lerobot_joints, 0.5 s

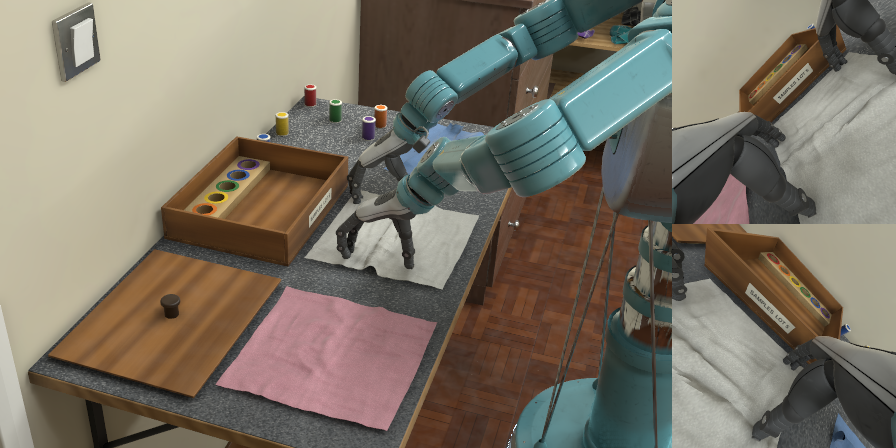R joints 63 -13 -82 49 30 -68 69, 517 97 23, -16 0 -99, 99 1 -16, 91, tips 15 -5 125, 21 100 125, 4 101 125. L joints 69 59 -104 108 19 -48 84, 466 283 27, 0 0 -100, -100 0 0, 90, tips 15 6 124, 21 -99 125, 4 -99 125. Torso joints 336. Base. Camera 101 1450 845, 30 -79 -53, -93 -36 1
{"right_j1.pos": 62.5, "right_j2.pos": -12.5, "right_j3.pos": -82.4, "right_j4.pos": 48.8, "right_j5.pos": 29.5, "right_j6.pos": -68.0, "right_j7.pos": 69.3, "right_grip.pos": 94, "right_thumb_x.pos": 15.1, "right_thumb_y.pos": -5.3, "right_thumb_z.pos": 124.9, "right_index_x.pos": 21.5, "right_index_y.pos": 99.5, "right_index_z.pos": 125.2, "right_middle_x.pos": 4.5, "right_middle_y.pos": 100.8, "right_middle_z.pos": 124.9, "left_j1.pos": 69.5, "left_j2.pos": 59.1, "left_j3.pos": -104.0, "left_j4.pos": 108.1, "left_j5.pos": 19.2, "left_j6.pos": -48.2, "left_j7.pos": 84.2, "left_grip.pos": 94, "left_thumb_x.pos": 15.3, "left_thumb_y.pos": 5.7, "left_thumb_z.pos": 124.4, "left_index_x.pos": 21.1, "left_index_y.pos": -99.3, "left_index_z.pos": 125.3, "left_middle_x.pos": 4.2, "left_middle_y.pos": -99.2, "left_middle_z.pos": 125.3, "t1.pos": 335.8, "forward.pos": 0.0, "left.pos": 0.0, "turn_left.pos": 0.0}

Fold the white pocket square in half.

{"right_j1.pos": 63.3, "right_j2.pos": -10.8, "right_j3.pos": -83.9, "right_j4.pos": 53.0, "right_j5.pos": 29.7, "right_j6.pos": -70.0, "right_j7.pos": 72.1, "right_grip.pos": 97, "right_thumb_x.pos": 15.2, "right_thumb_y.pos": -5.6, "right_thumb_z.pos": 124.8, "right_index_x.pos": 21.5, "right_index_y.pos": 99.2, "right_index_z.pos": 125.3, "right_middle_x.pos": 4.3, "right_middle_y.pos": 105.5, "right_middle_z.pos": 125.3, "left_j1.pos": 69.5, "left_j2.pos": 59.1, "left_j3.pos": -104.0, "left_j4.pos": 108.1, "left_j5.pos": 19.3, "left_j6.pos": -48.2, "left_j7.pos": 84.2, "left_grip.pos": 94, "left_thumb_x.pos": 14.6, "left_thumb_y.pos": 5.6, "left_thumb_z.pos": 124.6, "left_index_x.pos": 21.1, "left_index_y.pos": -99.1, "left_index_z.pos": 125.9, "left_middle_x.pos": 4.6, "left_middle_y.pos": -100.1, "left_middle_z.pos": 124.7, "t1.pos": 336.0, "forward.pos": 0.0, "left.pos": -0.1, "turn_left.pos": 0.0}
